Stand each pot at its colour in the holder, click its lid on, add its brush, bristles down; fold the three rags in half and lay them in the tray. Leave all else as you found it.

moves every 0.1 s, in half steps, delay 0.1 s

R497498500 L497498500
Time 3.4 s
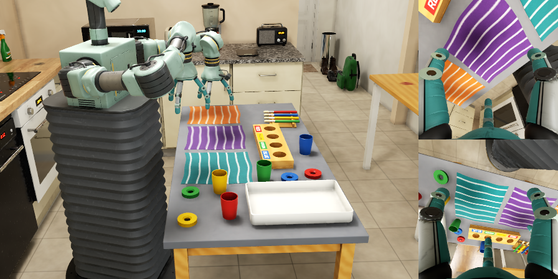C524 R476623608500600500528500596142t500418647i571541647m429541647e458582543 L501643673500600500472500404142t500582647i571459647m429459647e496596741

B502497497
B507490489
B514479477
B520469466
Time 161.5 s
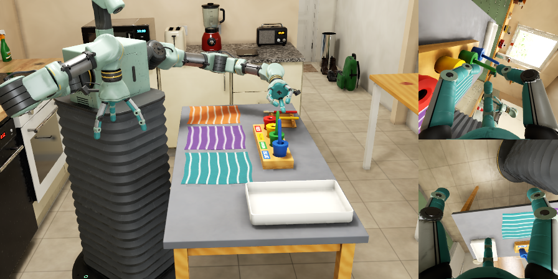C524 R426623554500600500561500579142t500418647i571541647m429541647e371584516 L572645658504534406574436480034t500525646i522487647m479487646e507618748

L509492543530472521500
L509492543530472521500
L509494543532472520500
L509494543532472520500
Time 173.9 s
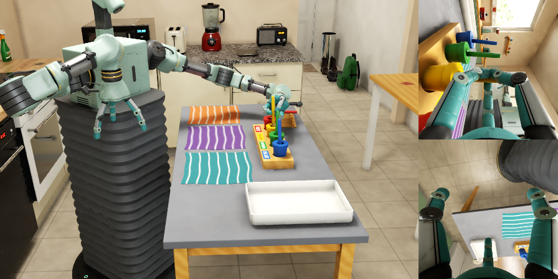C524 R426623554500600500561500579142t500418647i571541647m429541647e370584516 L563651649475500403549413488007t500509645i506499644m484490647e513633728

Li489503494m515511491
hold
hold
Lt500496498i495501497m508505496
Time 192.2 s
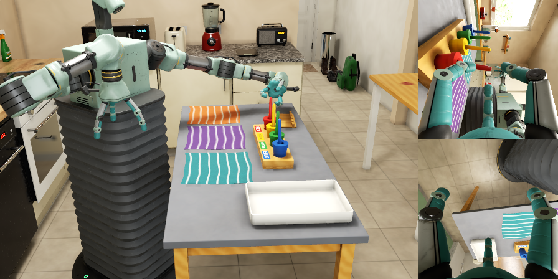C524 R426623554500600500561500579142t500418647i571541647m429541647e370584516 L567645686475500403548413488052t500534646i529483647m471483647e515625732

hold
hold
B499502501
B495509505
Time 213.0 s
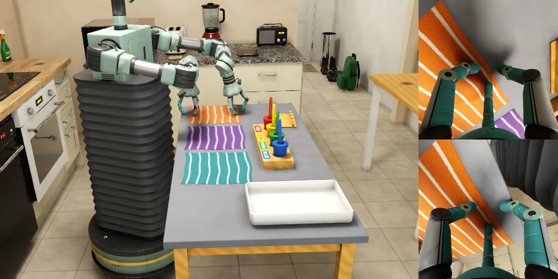C524 R473682742500600500449500586050t500467646i529516646m471517646e470617672 L531681741526597501597474501027t500522645i519490645m481489645e508618810

Lt500504502i504498502m497498502
hold
Rt500500501
Li506496502m494496502
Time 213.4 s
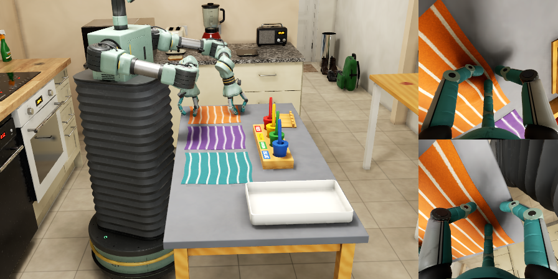C524 R473682742500600501449500586050t500467646i529516646m472517646e470617672 L531681741526597500597474501029t500525646i519490645m482490645e508618810

Li504497501m495497501
Rm499499501 L497500500i504497502m495497502
Li504497502m495497502
Li505496502m495497502
Lm495497502
R499502499 Lm494496502
Li505496502
Rt500499500m498499500 Li506496502
Lm494496502
Li506495502
Li506495502m494496502
R499502499 Li506495502
hold
Li507495502m494496503
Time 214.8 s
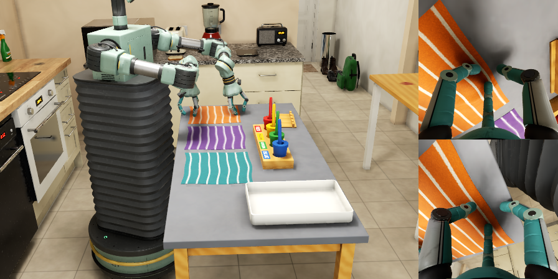C524 R473682742500600500449500586050t500467647i529516646m471516646e470617672 L531681741526596500596474501036t500526647i523486647m478487647e508618810

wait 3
Li505497502
Rm498500501
hold
Lm493496502
Li504498502
hold
hold
Li504498501
Lm494496501
Rm497500501
hold
hold
Li503498502
hold
Li503499502m495497502
Li503499501m496497502
hold
Lm497497502
hold
Lm497497502
Li502499501m498497501
hold
Li501499500
hold
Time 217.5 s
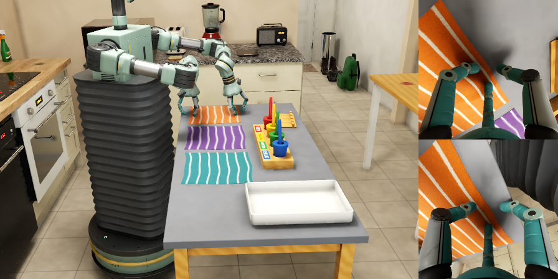C524 R473682742500600500449500586050t500467647i529516646m471516647e470617672 L531681741526597500597474501037t500526647i524487647m477487647e508618810

Lm498498501
Lt500498500i498500500m501500501
Lt500494498i492504497m508504497
R501502499m497501501 L496504501t500486494i482510491m518510491
Lt500479490i474515485m528515484
Lt500505502i505497503m495497503
hold
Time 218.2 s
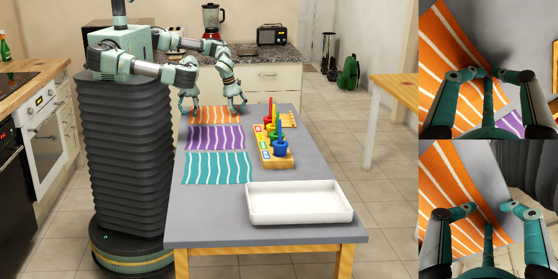C524 R473682742500600500449500586050t500467646i529516646m472517647e470617672 L531682741526597500597474501000t500510640i506497638m494497638e508619810

R499502499m496500501
hold
Li505497502m495497502
Lm495497502
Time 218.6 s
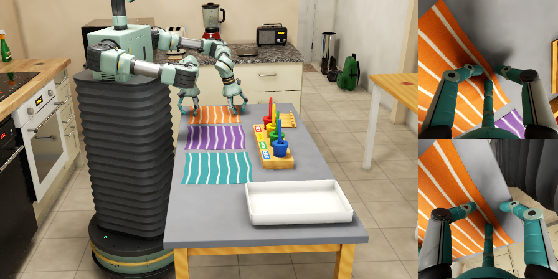C524 R473682742500600500449500586050t500467647i529516646m472517647e470617672 L531681741526597500597474501028t500524646i519489646m482490646e508618810

Rm495500501 Li505497502m494496502
Li505497502m494496502
Li505497502m494496502
Li505497502m494496502
hold
Li505496502m494496502
Rt500499501 Li506496502
hold
hold
Lm494496502
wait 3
Rt500499500 Lm495497502
Lm495497503
hold
hold
Li505497502
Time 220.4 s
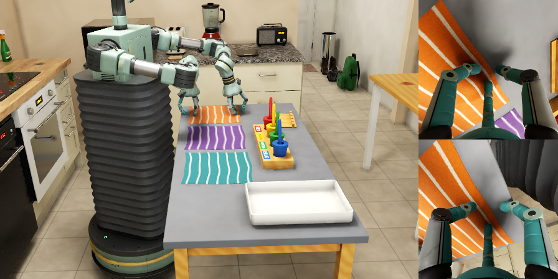C524 R473682742500600500449500586050t500467647i529516646m471517647e470617672 L531681741526597500596474501032t500524646i521488647m479488647e508618810

hold
Li504497502
hold
hold
hold
hold
hold
Rm497501501 Li504498501
Lm495497501
Li503498501
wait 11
Rt500498500
Lt500498500i500500501m499499501
Lt500495498i493504497m507504497
R501502499t500499500 L496504498t500486494i482511491m518510491
Lt500480490i473516483m528515483
Lt500505503i505497503m495497503
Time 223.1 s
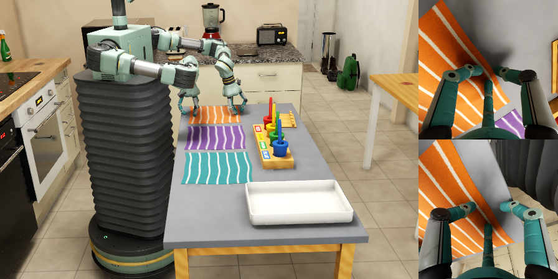C524 R474682742500600501449500586050t500466646i529516646m472517646e470617672 L531682741526597501597474501008t500514642i509495641m490495641e508619810

hold
hold
L497496500
Li505496502m495497502
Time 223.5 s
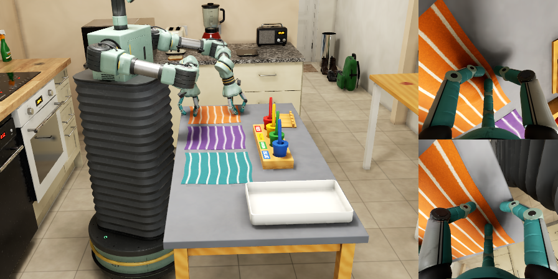C524 R474682742500600501449500586050t500466646i529516646m472517646e470617672 L531681741526597500597474501022t500522647i516491645m484491645e508619810

Rt500500501 Li505496502m495497502
Li505496502m495496502
Rm495500501 Li505496502m495496502
Li505496502m495496502
Li505496502
Lm495496502
Li505497502
Lm495496503
hold
Li505497503
Li505497502
